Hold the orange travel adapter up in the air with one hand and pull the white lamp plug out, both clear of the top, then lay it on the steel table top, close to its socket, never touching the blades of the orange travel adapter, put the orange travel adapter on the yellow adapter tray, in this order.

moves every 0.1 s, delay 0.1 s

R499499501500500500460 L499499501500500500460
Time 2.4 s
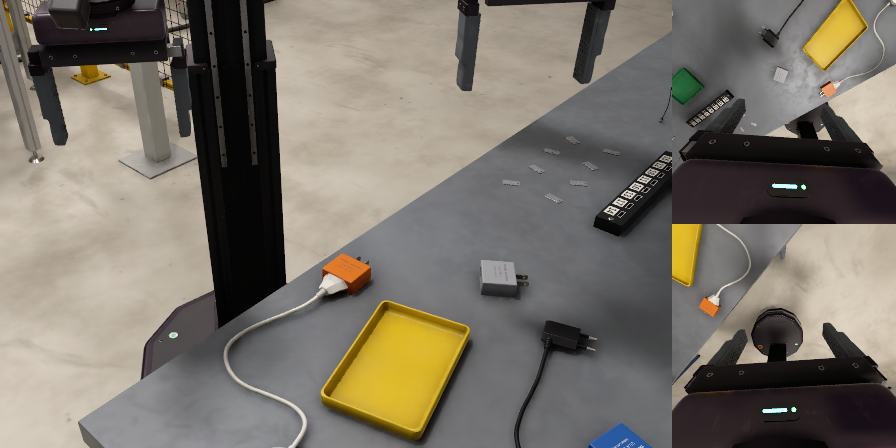C534 R444584406500600500401500485110e380496439 L544571410500600500401500485110e561485481

R501501500500501499460 L496502502500502500460
R504504499499502497460 L492508503500504500460
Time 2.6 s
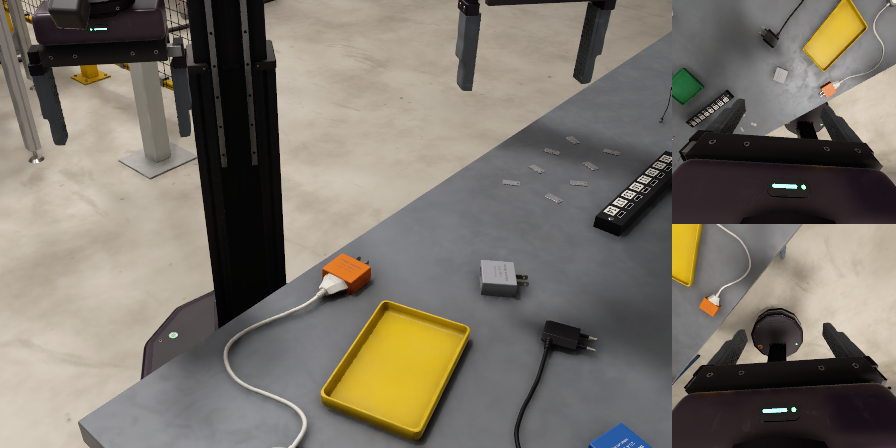C534 R445584406501600500401501485110e381496439 L543572410500600500401500486110e561485481

R508510497499503493500 L485517504499508500500
R514515495499504489500 L476526504498514500500
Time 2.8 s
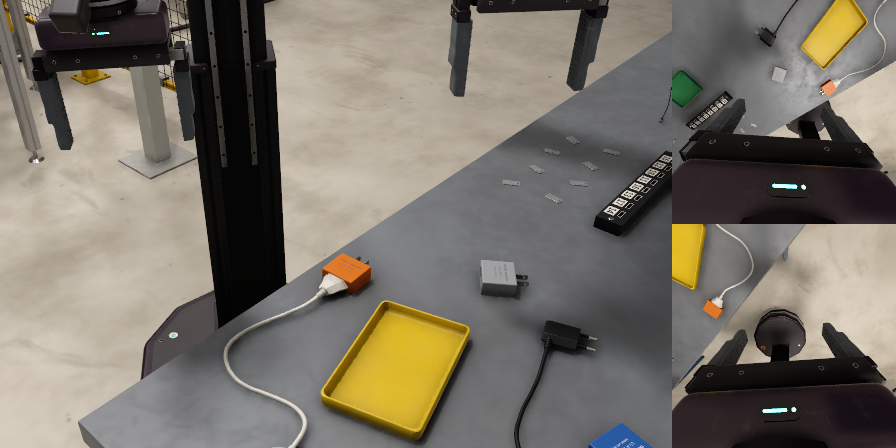C534 R447586405505600500401505487094e379498439 L540575410500600499400500492096e562486481

R518518492498506486460 L470534505498517500462
R521521490498507485460 L467538506498519501500e500521486
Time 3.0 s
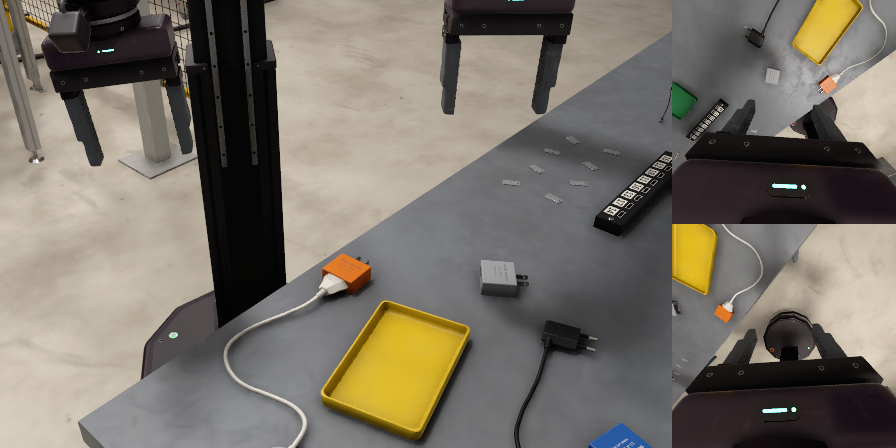C534 R451590403515599498401515492066e376503438 L534583411500600498400500505067e561489479

R522522490498508484468 L465540507498520501500e500527484
R522521490498508483500 L466540507498520501500e496527482
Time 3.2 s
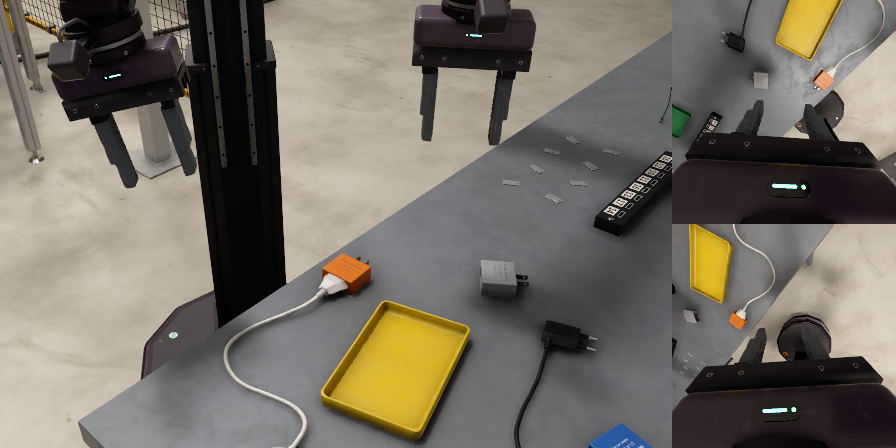C534 R456595400527596495404526497037e374508438 L526592413499600497402499520058e562495475

R522521490498507483500 L466540507498520501500e490521481
R521520490498507484500 L466540507497520500500
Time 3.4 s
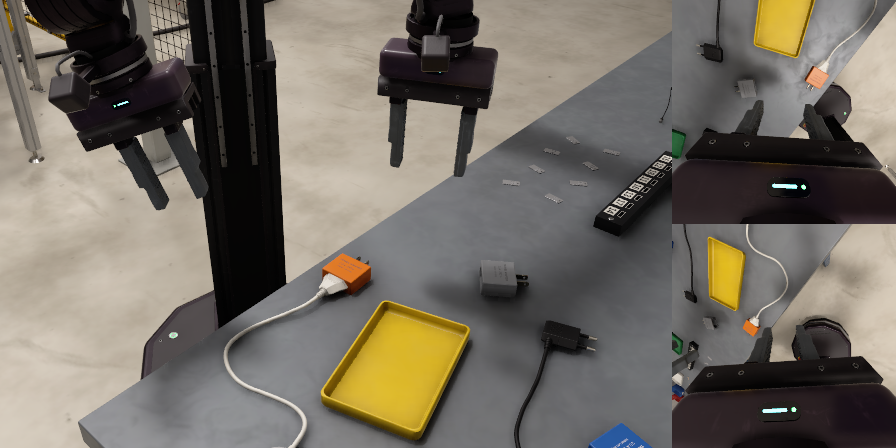C534 R461600398538592492408538502034e372514438 L519601414497600496407499535058e560500472

R521520490498508485500 L467538506497520500500
R520518491498507485500 L470535506498518501500
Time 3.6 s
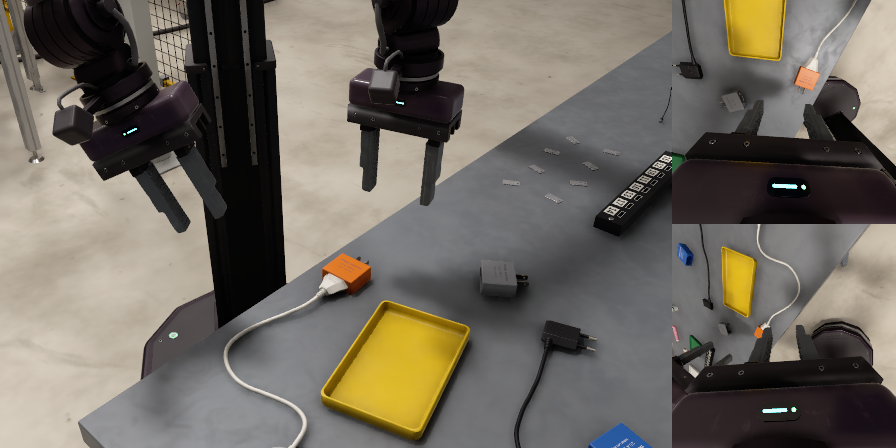C534 R466605395548587489413549507034e370520438 L511610415497600495413500550058e557504468

R515514493498505488500 L476528505499514501500
R509509495498504492500 L484518504499510500500
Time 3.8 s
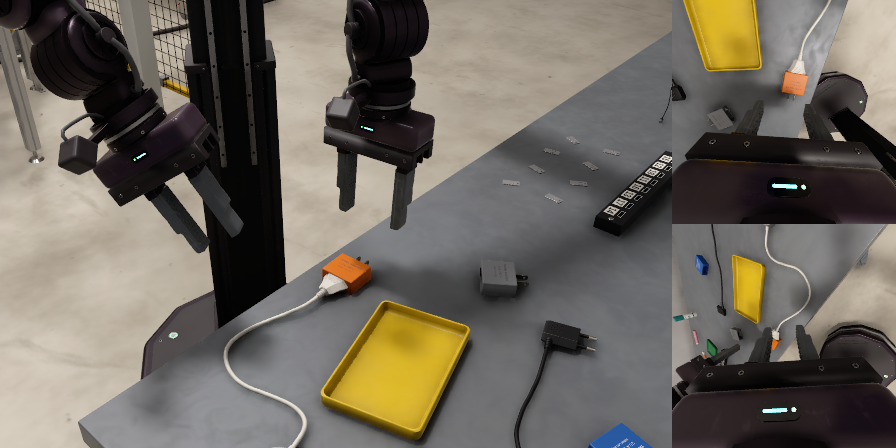C534 R469609393555582485418557510034e369525439 L505617416495600494420500559058e554507464

R506504498499502495500 L492509503499505500500
L497503502
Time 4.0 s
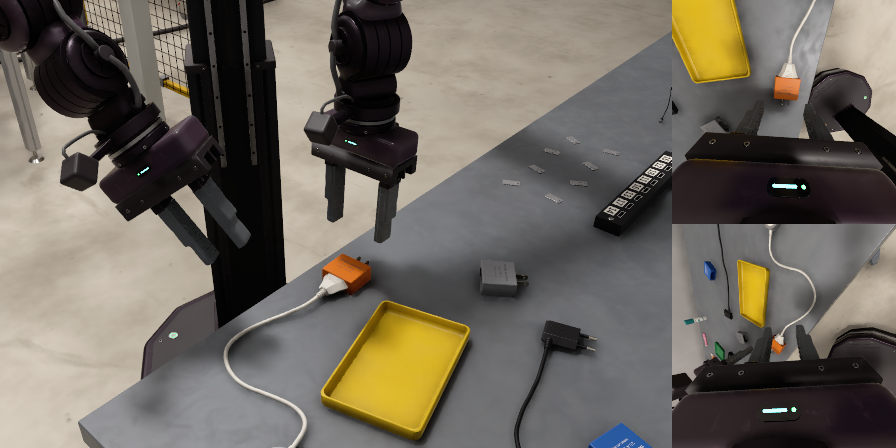C534 R471610392558580484421560511034e369527439 L503620417496600494422500563058e552508463

hold
hold
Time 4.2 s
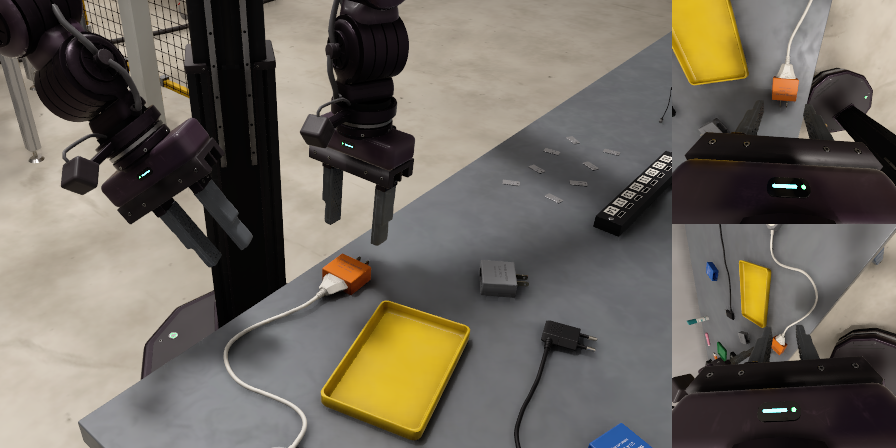C534 R471610392558580484421560511034e369527439 L503620417495600494422500563058e552509463

hold
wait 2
R500499503 L500498502
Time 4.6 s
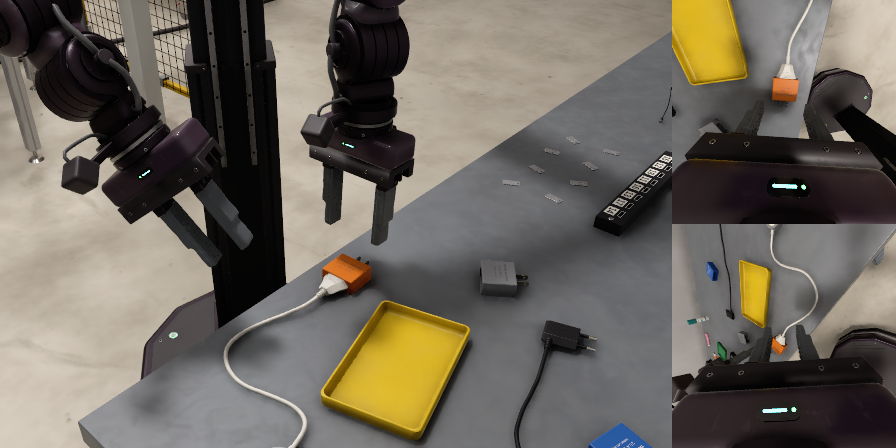C534 R471610392558580484421560511034e369527439 L503620417495600494422500563058e552509463

hold
hold
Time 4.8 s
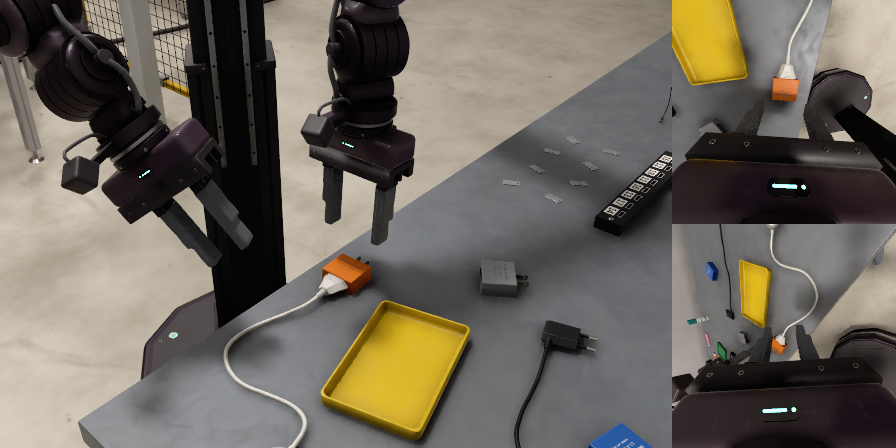C534 R471610393558580484421560511034e369527439 L503620417495600494422500563058e552508463

hold
L500503501
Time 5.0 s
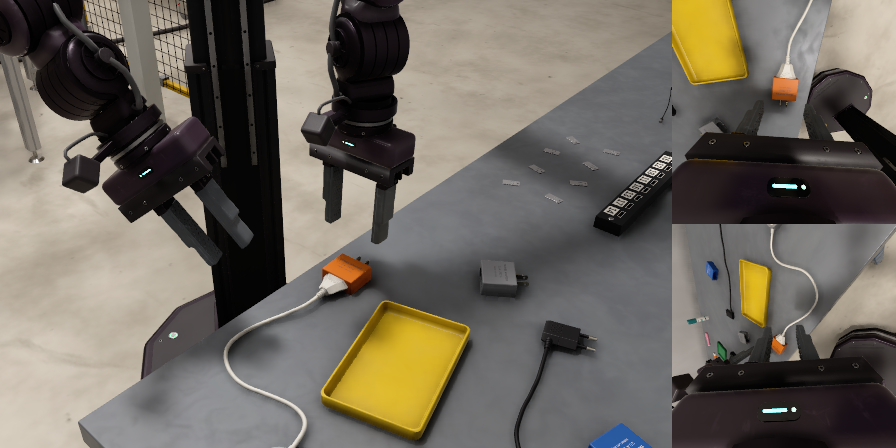C534 R471610393558580484421560511034e369527439 L503620417495600494422500563058e552508463

L500508501
L499516500
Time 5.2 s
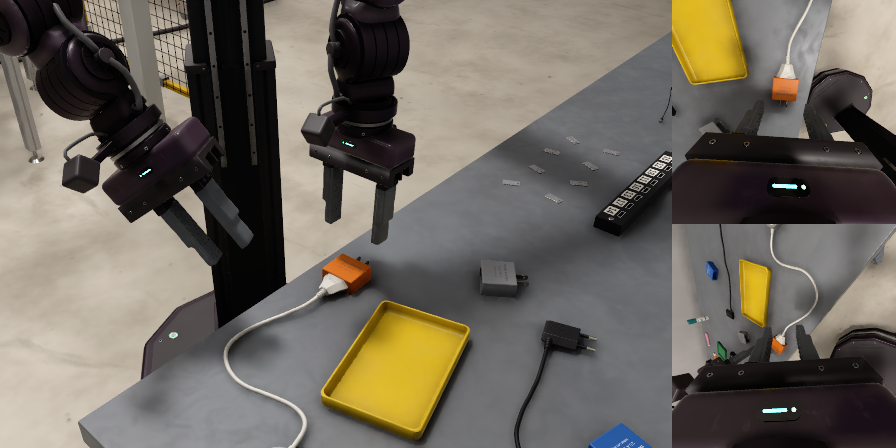C534 R471610393558580484421560511034e369527439 L503621417495600494422500563058e552510463

L499523500e497521495
L499525500500501500500
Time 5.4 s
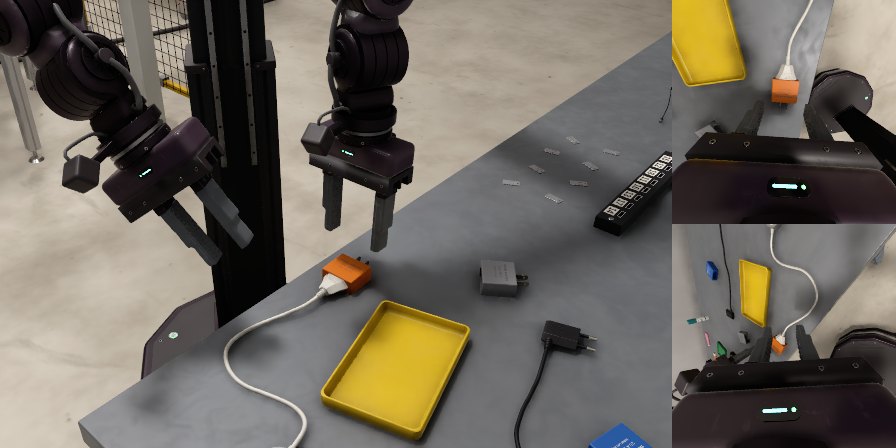C534 R471610393558580484421560511034e369527439 L503625416495600494422500563058e552514462

L499524500500501501460
L499517500499500500460
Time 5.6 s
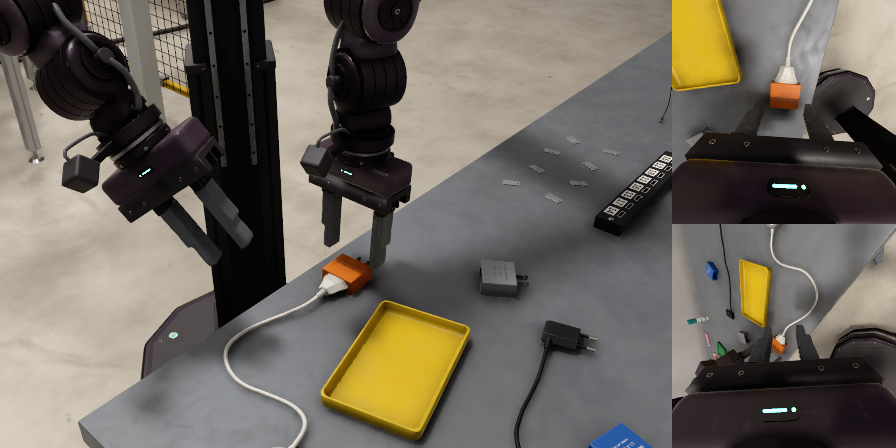C534 R471610393558580484421560511034e369527439 L503631416495600494423500564058e551518461

L500509500499500500460
L499504501500500500460
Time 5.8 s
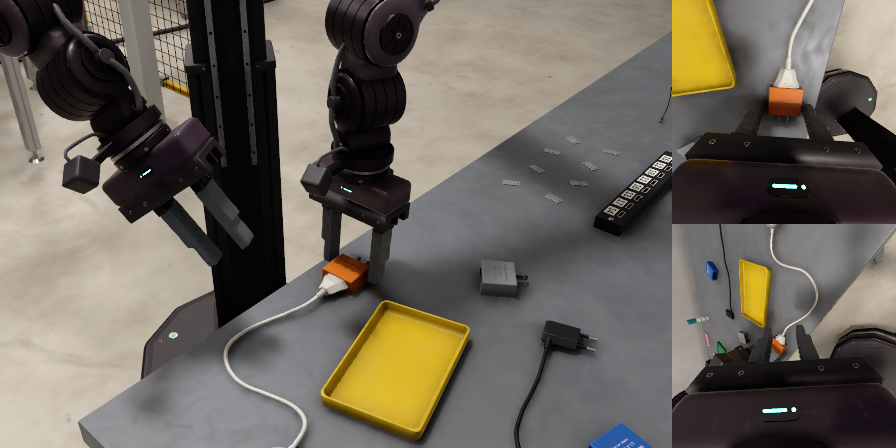C534 R471610393558580484421560511034e369527439 L502634416495600494423500563047e550519461

L500502501500500500490
L500502501500500500490
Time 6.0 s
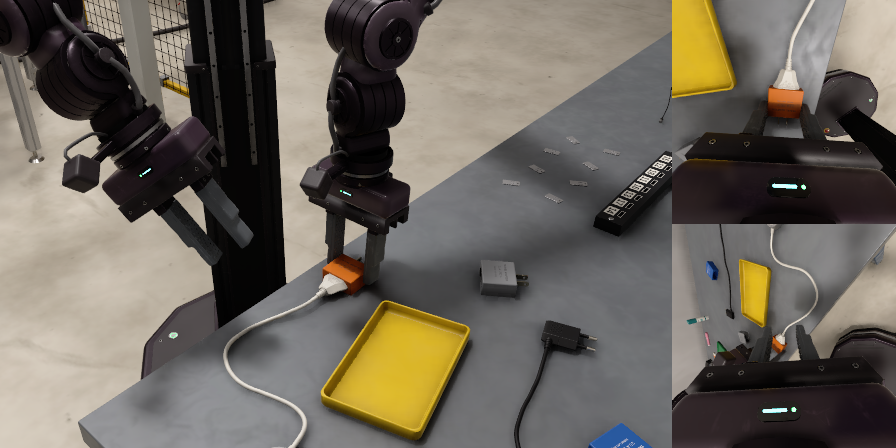C534 R471610393558580484421560511034e369527439 L502634416495600494423500564045e550519460

L500502501500500500490
hold
hold
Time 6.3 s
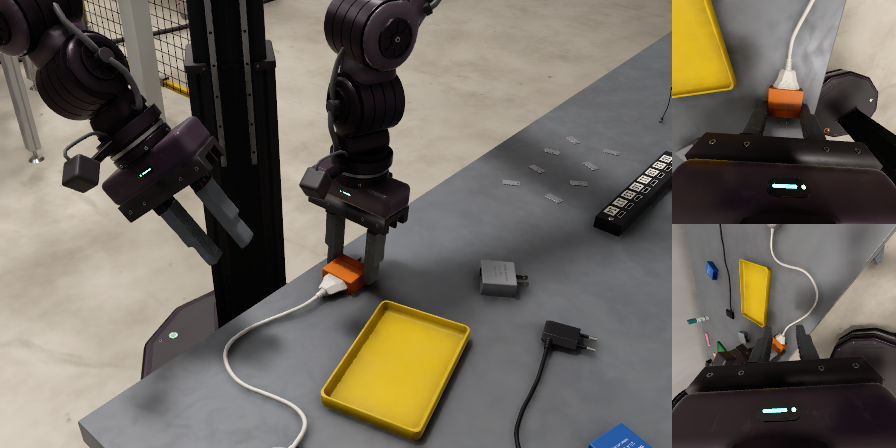C534 R471610393558580484421560511034e369527439 L502634416495600494423500564044e550519460

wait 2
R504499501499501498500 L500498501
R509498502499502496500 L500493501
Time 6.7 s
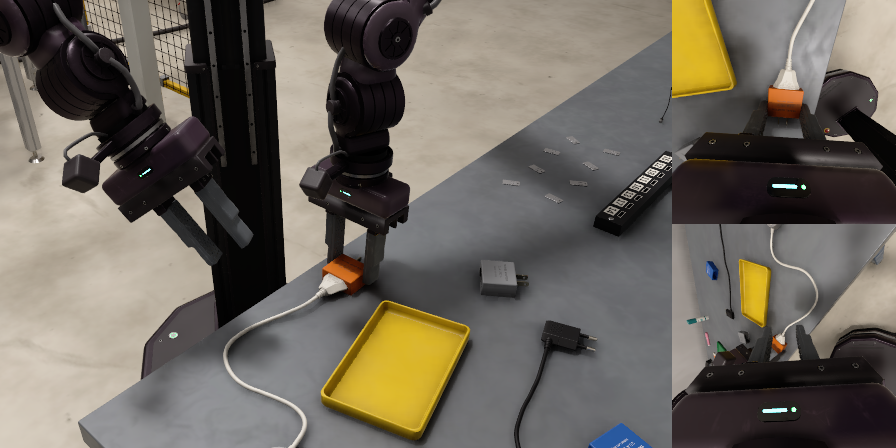C534 R472610393559579483422561511034e369528439 L502634416495600494423500564044e550519461

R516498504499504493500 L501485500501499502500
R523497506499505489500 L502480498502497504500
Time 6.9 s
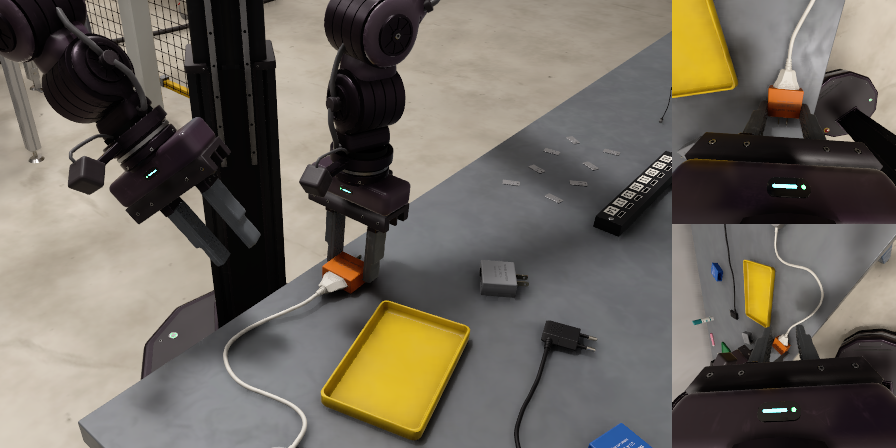C534 R475609393563576481425565513034e369530440 L502632415494600495423498563044e551518461

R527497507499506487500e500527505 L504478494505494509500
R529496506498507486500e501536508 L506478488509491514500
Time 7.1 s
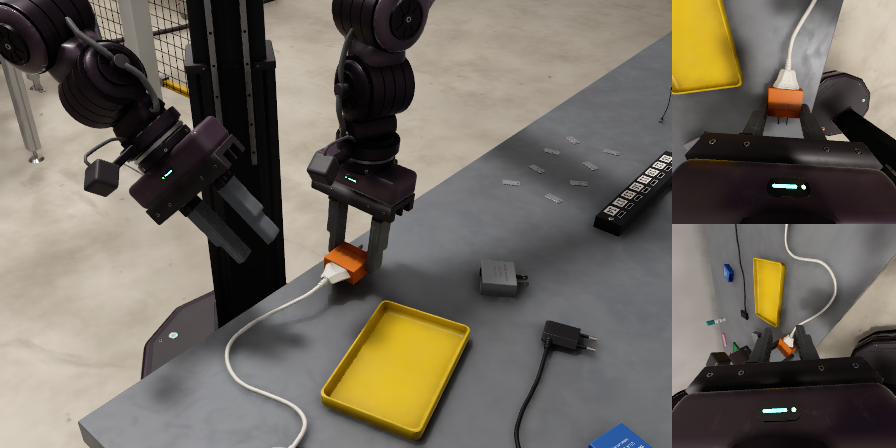C534 R481609394569569477433572515034e369535441 L503627414488599497420492560046e554517463

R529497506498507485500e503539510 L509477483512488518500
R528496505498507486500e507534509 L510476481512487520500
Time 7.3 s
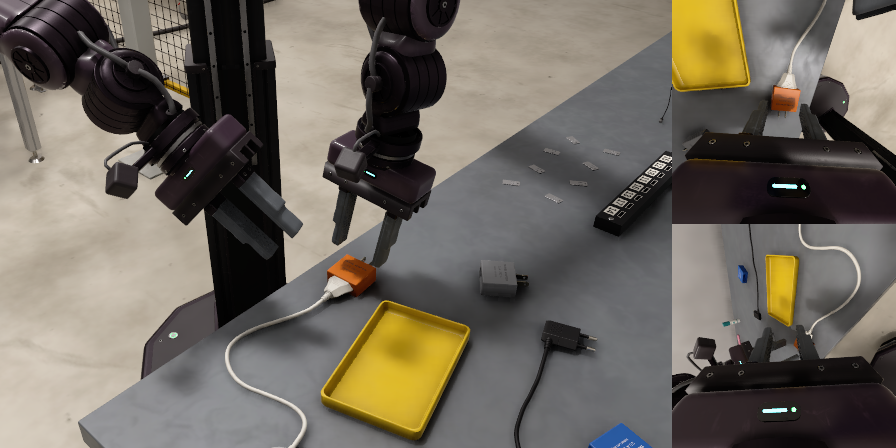C534 R488608396575560473442580518034e369544443 L505622410474597505417476551035e556517464

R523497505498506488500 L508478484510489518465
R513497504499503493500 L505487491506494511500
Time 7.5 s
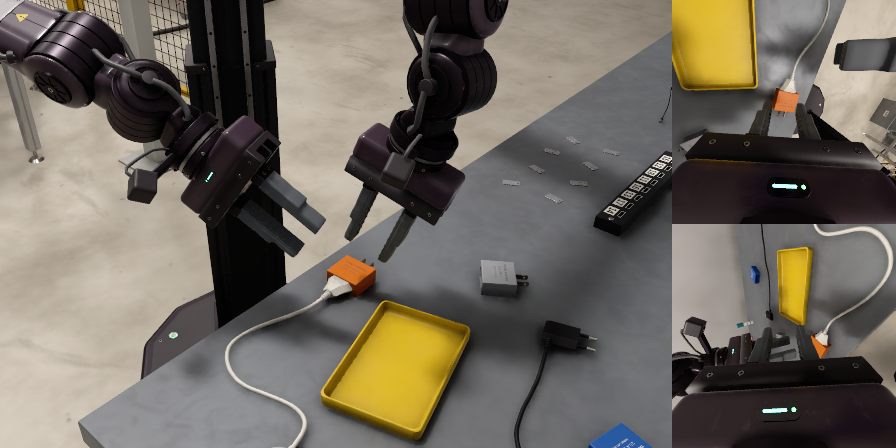C534 R494608396578553468451585519034e370549445 L507617406460591510418460540034e557518465

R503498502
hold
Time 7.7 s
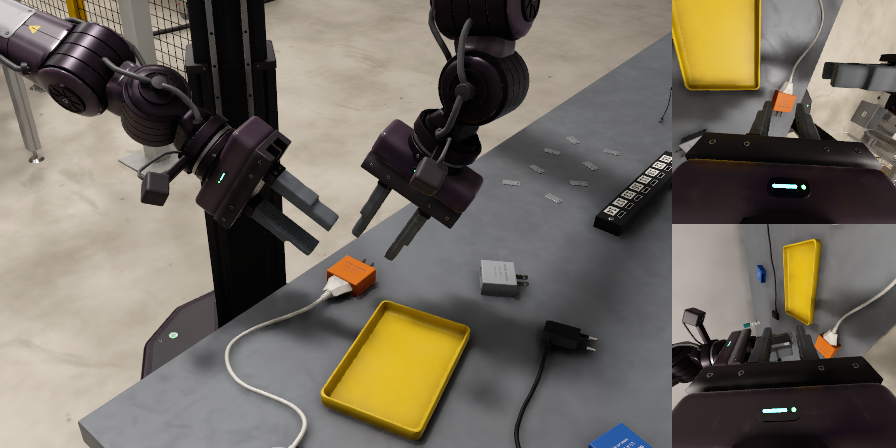C534 R495607396579552467452586520034e371550445 L508616405457590511419456539019e556519465

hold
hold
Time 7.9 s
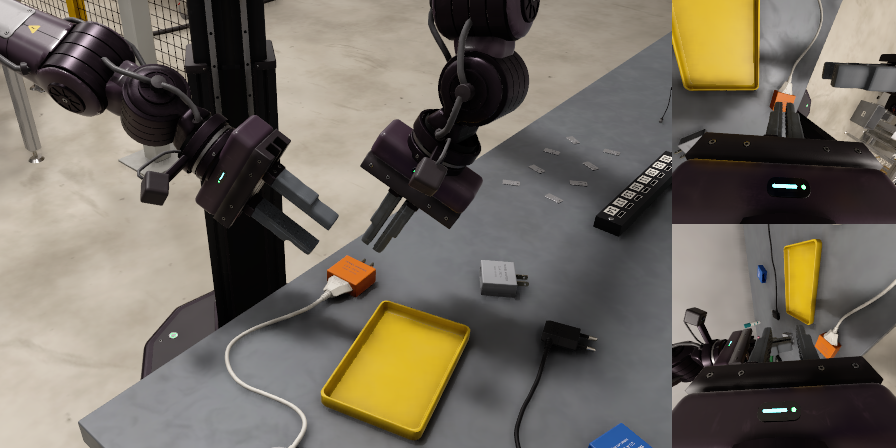C534 R494607397579552467452586520034e371550445 L508616405457590511419456539000e556519465

L500499501
L499500502499500499540
L499501503499501498540
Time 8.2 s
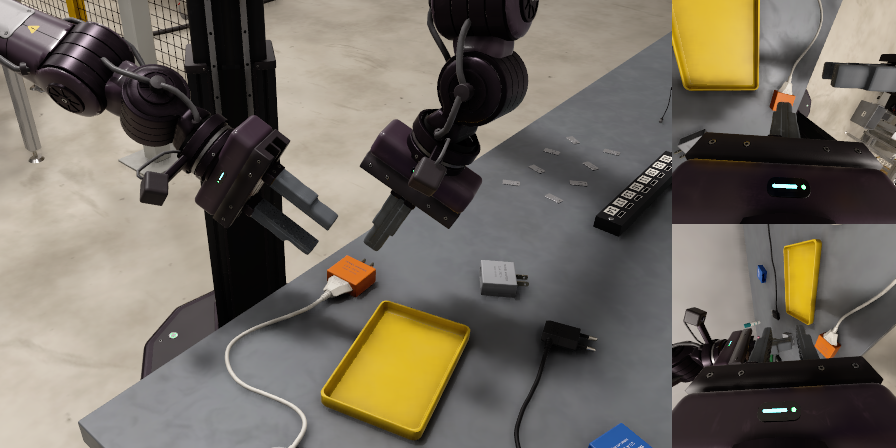C534 R494607397579552468452586520034e371550445 L508616405457590511419457539000e556519465

L498503506497503496540
L497505509495505492540
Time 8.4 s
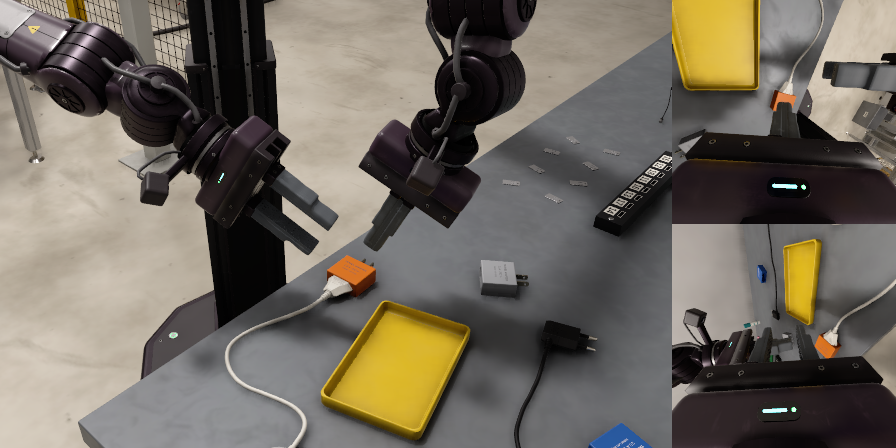C534 R494607397579552468452586520034e371550445 L508617406459591510418459540000e557518465

L496507511494506490540
L495509512493507489540
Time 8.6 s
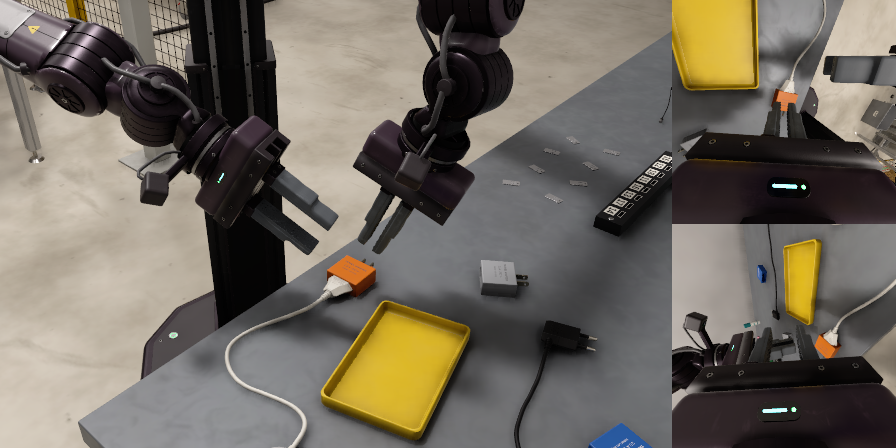C534 R494607397579552468452586520034e371550445 L507618408466594508418466545024e557517465

L496509512493508488535
L496508511493508488500
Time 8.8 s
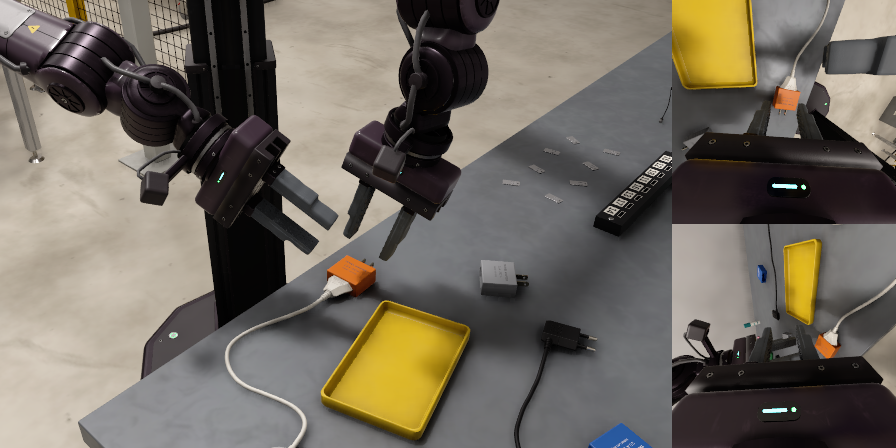C534 R494607397579552468452586520034e371550445 L506621410475597504418476552052e557516465

L496509511493507489500
L496510511494506490500
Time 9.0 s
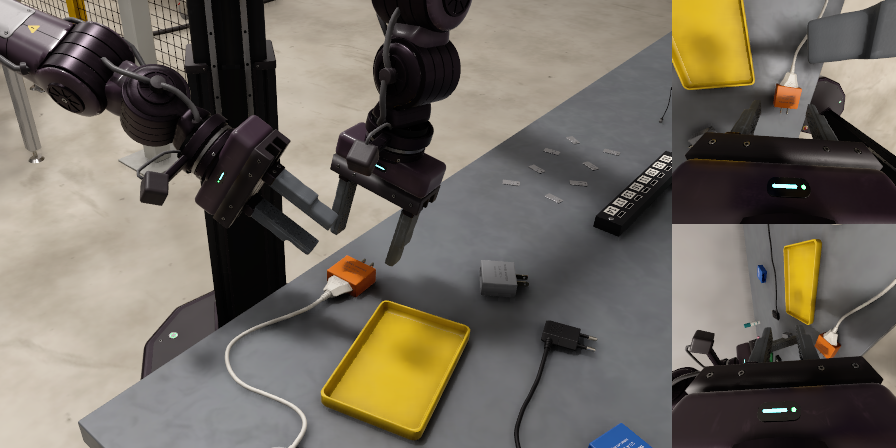C534 R494607397579552468452586520034e371550445 L505623412484599500420487558066e556516464

L497512508495505491500
L498515505497504494500
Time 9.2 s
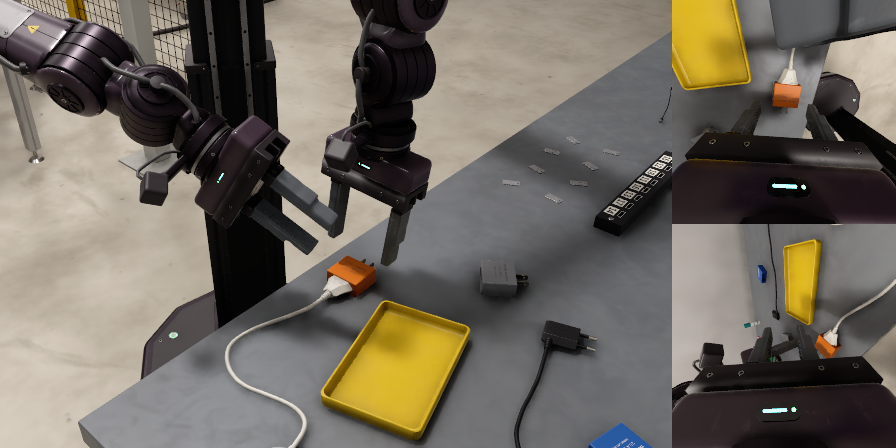C534 R494607397579552468452586520034e371550445 L504625414491599496422495562066e554516463

L498517503498502497500e490508493
L498518501e491510494
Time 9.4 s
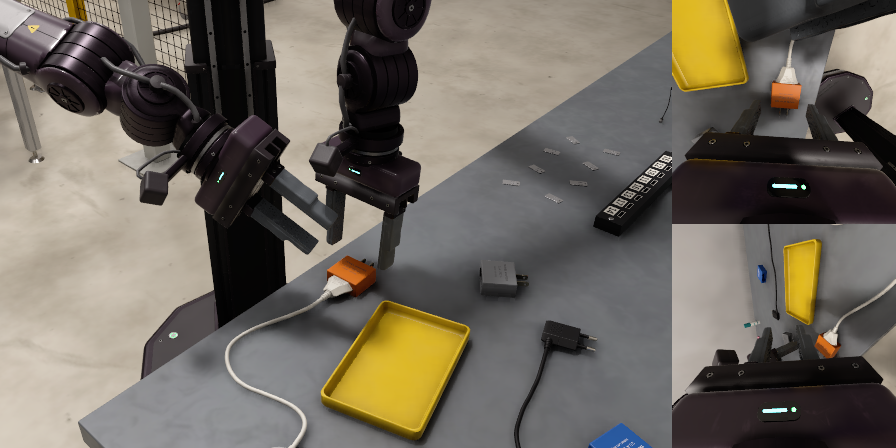C534 R494607397579552468452586520034e371550445 L504629415494600494423499564066e552518462

L499515500e493509495
L499510501
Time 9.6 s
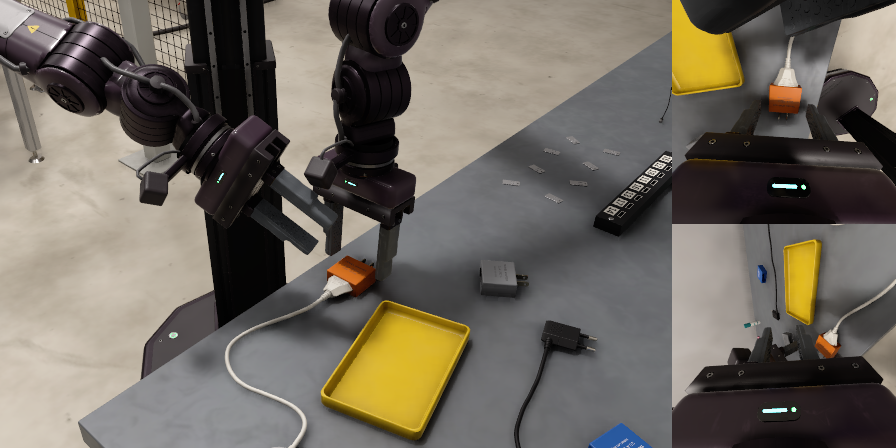C534 R494608397579552468452586520034e371550445 L504633415495600494423500564066e551520461

L500505501
hold
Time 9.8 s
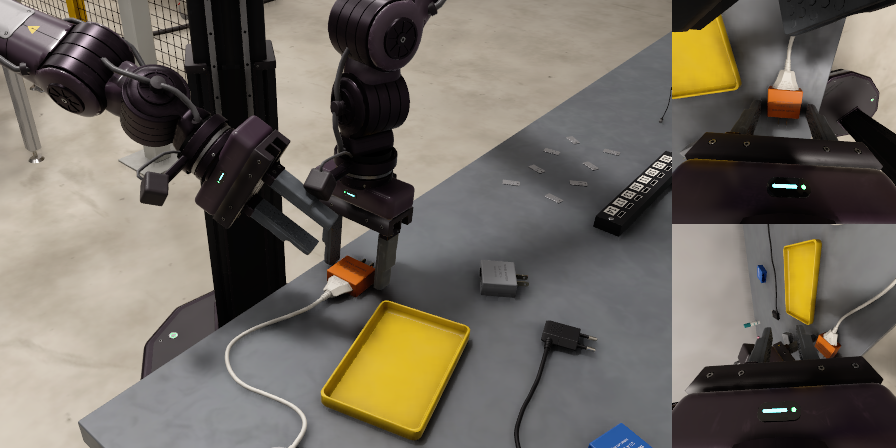C534 R494607396579552468452586520034e371550445 L504635415495600494423500564066e550520461

hold
L500499501500500500460
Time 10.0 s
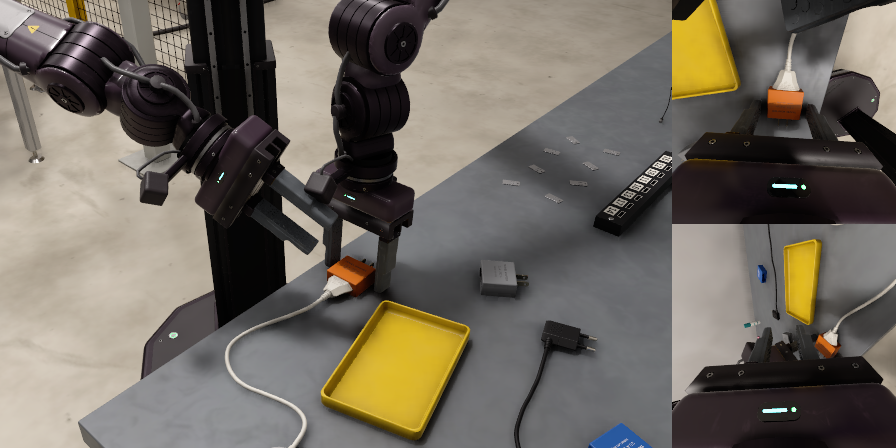C534 R494607397579552468452586520034e371550445 L504635415495600494423500564066e550520461

L500499501500500500460
L500499501500500500460
hold
L500499501500500500460
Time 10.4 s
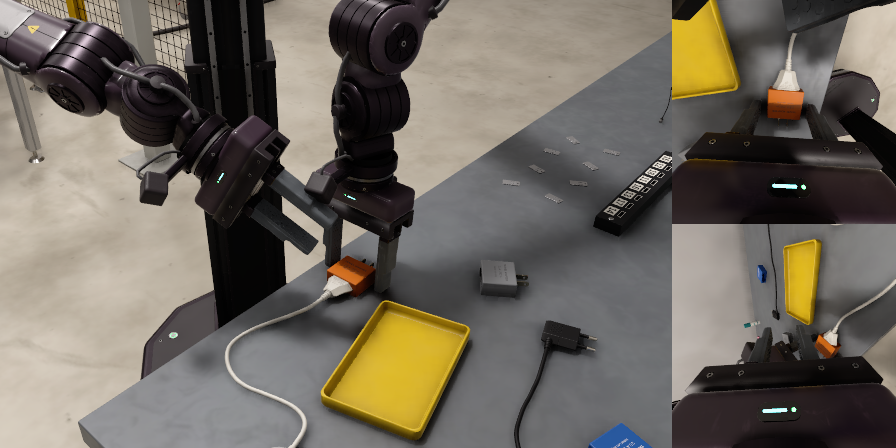C534 R494607397579552468452586520034e371550445 L504635415495600494423500564054e550520461

L500499501500500500460
L499499501500500500490
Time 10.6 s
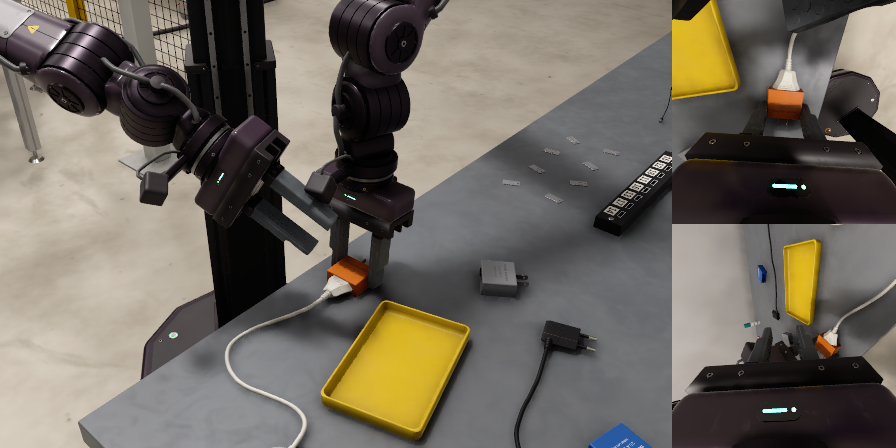C534 R494607397579552468452586520034e371550445 L504635415495600494423500564045e550520461

L499499501500500500490
L500499501500500500490
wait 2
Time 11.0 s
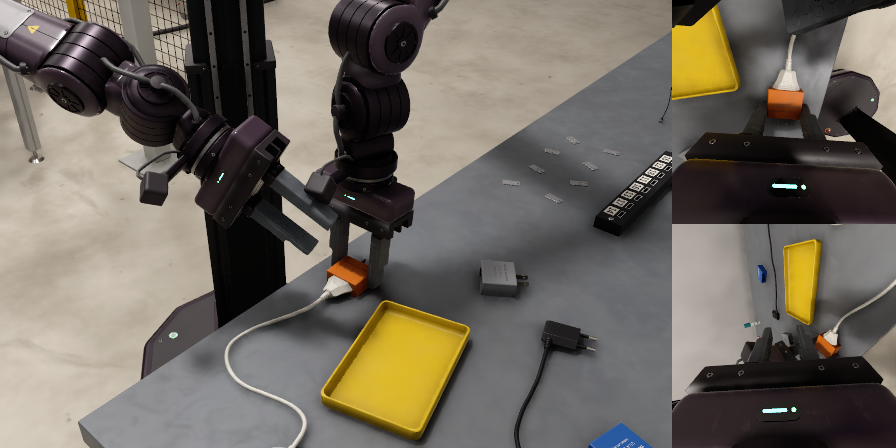C534 R494607397579552468452586520034e371550445 L504635415495600494423500564044e550520461

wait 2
R500499501 L499495502
L500491501
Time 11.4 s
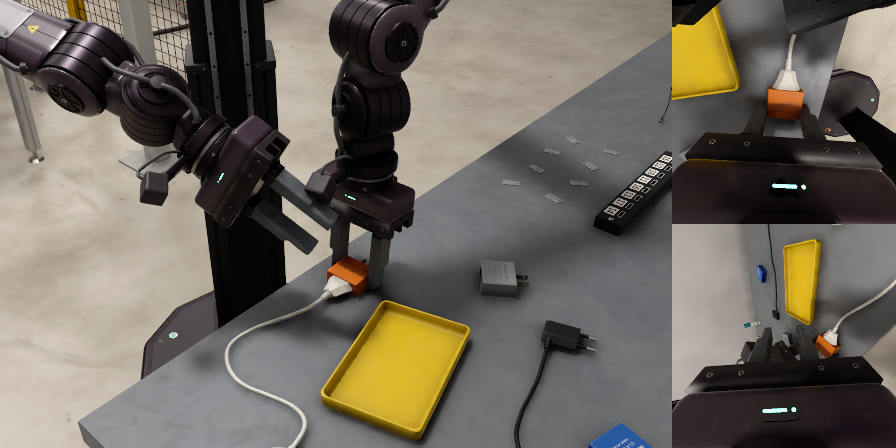C534 R494607397579552468452586520034e371550445 L504635415495600494423500564044e551520461

R501499502500500499500 L501485500501499501500
R502499502 L501480498502498504500
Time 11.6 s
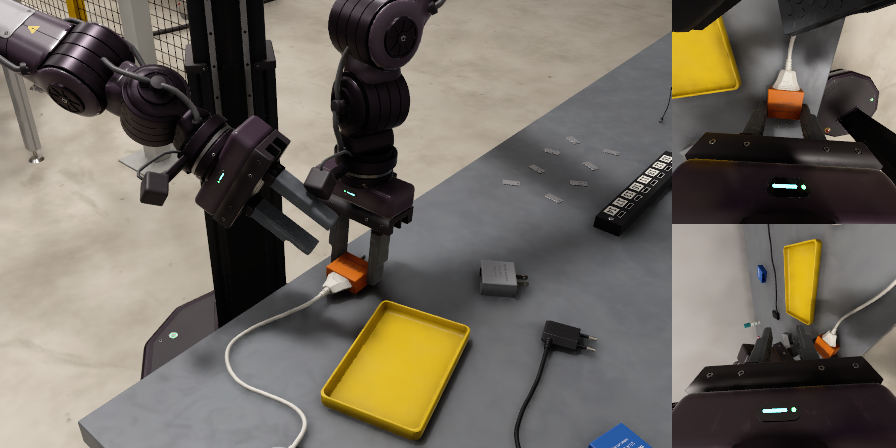C534 R494607396579551468452586520034e371550445 L504633415495600494423499564044e551519461

R502499502500501499500 L502478493505494509500
R502499501499501499500 L505478489509491514500
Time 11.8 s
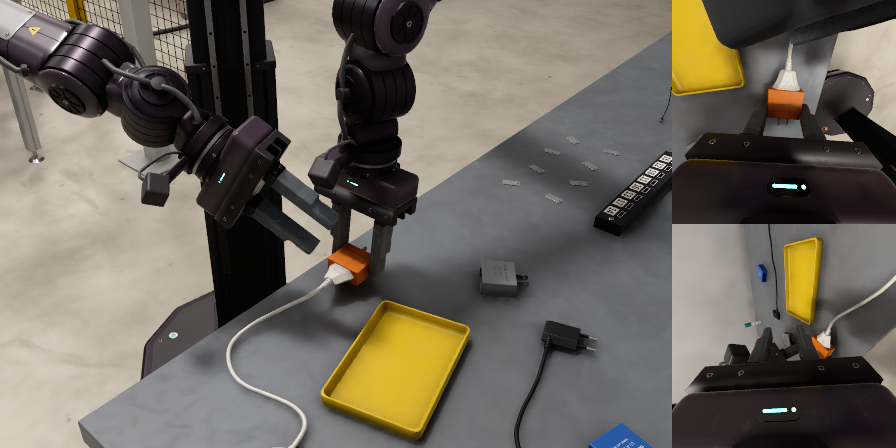C534 R495607397580551467453586520034e371551445 L504628414490599496421495562044e554517463

R502499501499501499500 L507476485511488518500
R502500501500501498500 L508474483512487520500
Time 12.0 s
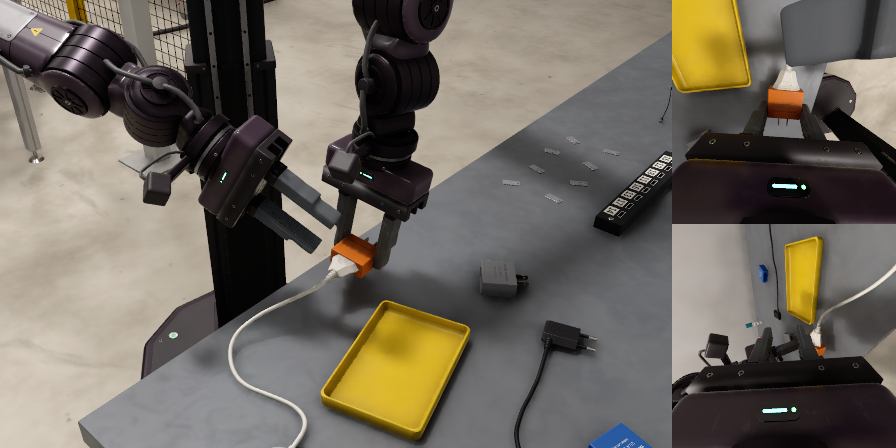C534 R495607397580550466454587519034e371551445 L505623411479598503418480554044e556518465

R502499502 L506477485511489518500
R501499502 L504482489508491514500
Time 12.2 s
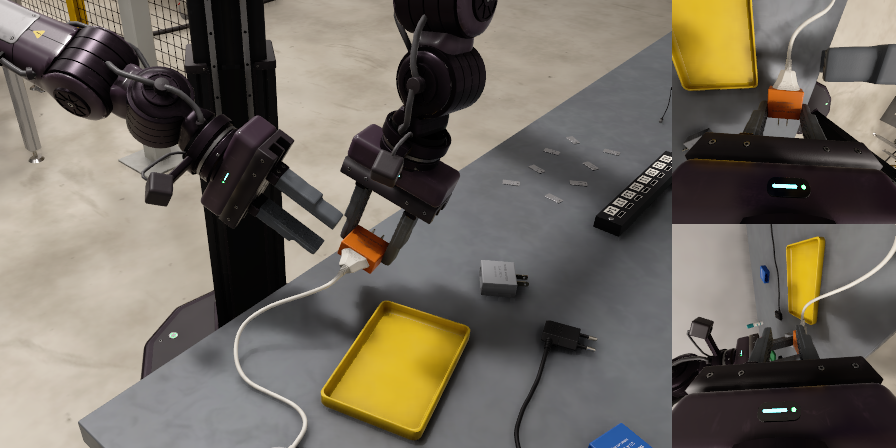C534 R496608397580549466455587520034e371552445 L507617406463593509418463543044e556519465

L501489494504494508500
L501495498502498503500
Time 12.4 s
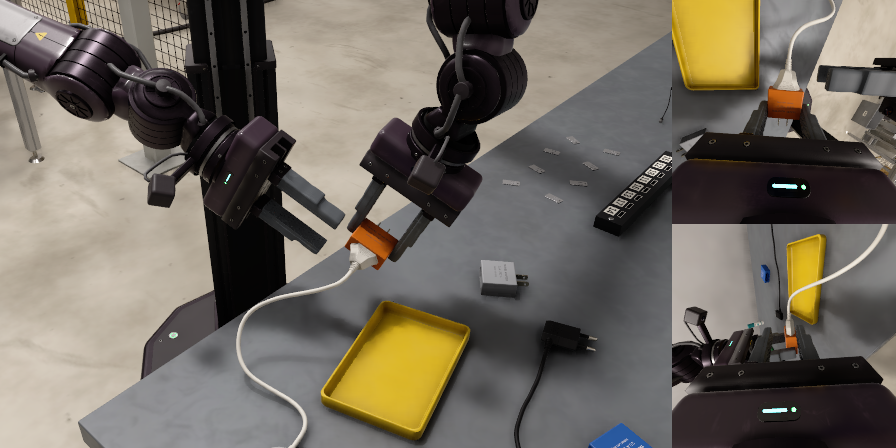C534 R497607397580549466455587520034e371552445 L508614404454588512419454536044e556520465

L500498501501499501500
hold
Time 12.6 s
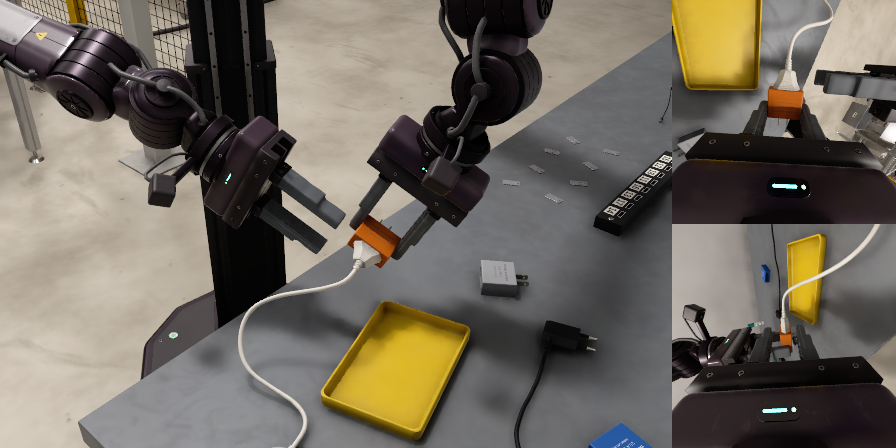C534 R496607397580549466455587520034e371552445 L508614404453587512420452535044e556520465

hold
hold
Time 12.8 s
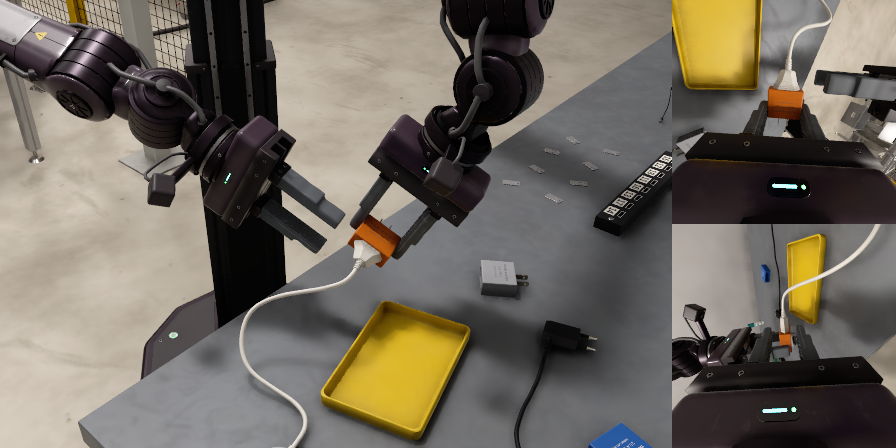C534 R496607397580549466455587520034e371552445 L508614404453587512419452534044e556520465

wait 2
L498499502
hold
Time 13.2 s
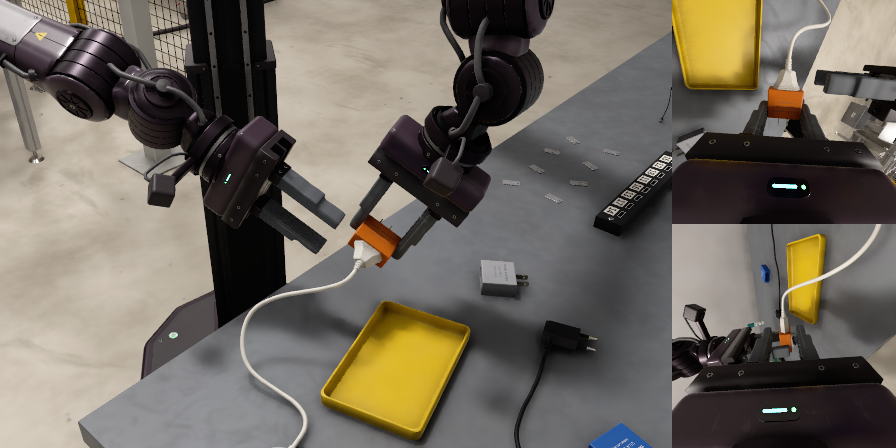C534 R496607397580549466455587520034e371552445 L508614404453587512419452534044e556520465

hold
hold
R502501500
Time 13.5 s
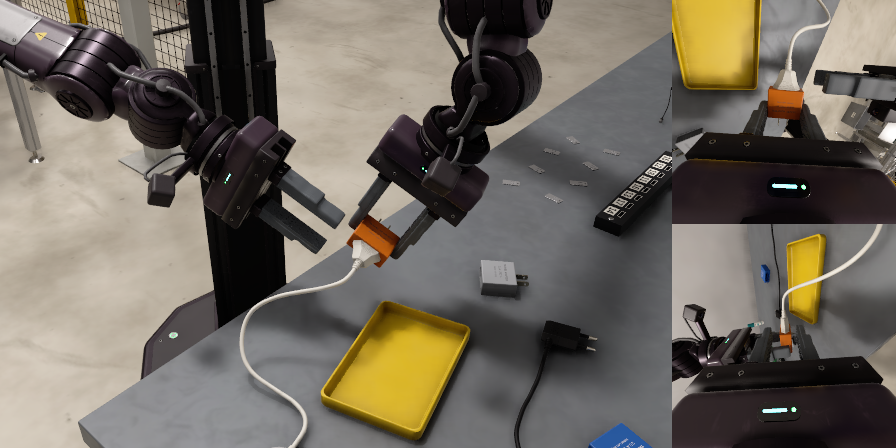C534 R496607397580549466455587520034e371552445 L508614404453587512419452534044e556520465

R506503499e509508501
R511506497e514513502
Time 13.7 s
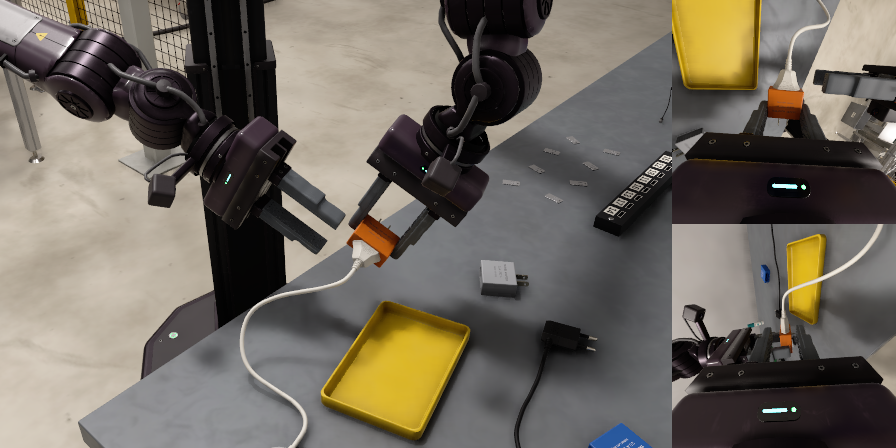C534 R497608397580549466455587520034e373553446 L508614404453587512419452534044e556520465

R515509495499500499500
R516509494
